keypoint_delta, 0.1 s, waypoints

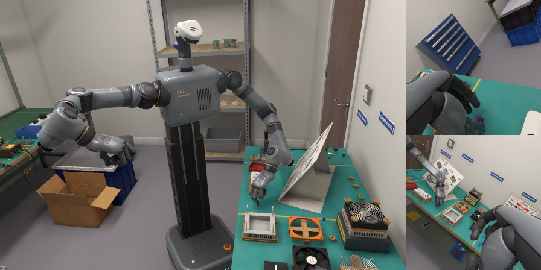R -302 477 812, 9 98 17, 100 -9 -2, 10, tips 17 28 108, 26 65 109, 6 44 75, -13 40 66. L 189 874 1093, -6 100 -7, 69 10 72, 22, tips 16 -27 123, 25 -66 125, 6 -66 124, -13 -40 67. Base. Camera 910, -3 44 90, 100 8 0

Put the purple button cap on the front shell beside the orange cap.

R501500500505500499496501500t500500499i500500499m500500500r500500499 L501517497498499496504500502t500500500i500500500m500500500r500499499 B500500500
